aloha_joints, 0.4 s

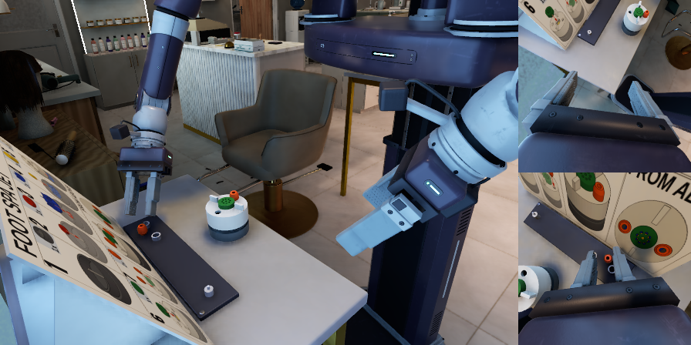R joints 6 65 37 55 91 34 36, 574 -118 915, 39 52 -76, 81 -59 1, 31. L joints 39 28 47 99 72 40 10, 363 257 1033, 30 -55 -78, -87 -49 1, 94. Torso joints 900. Base. Camera 638 500 1281, -42 -78 -46, -87 50 -5
[0.685, 0.484, 0.814, 1.730, 1.255, 0.707, 0.183, 1.00, 0.107, 1.140, 0.642, 0.964, 1.588, 0.595, 0.624, 0.33, 0.900, 0.000, 0.000, 0.000]

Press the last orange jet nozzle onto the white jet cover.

[0.684, 0.486, 0.813, 1.729, 1.255, 0.707, 0.184, 1.00, 0.101, 1.170, 0.623, 0.941, 1.582, 0.591, 0.640, 0.33, 0.900, 0.000, 0.000, 0.000]
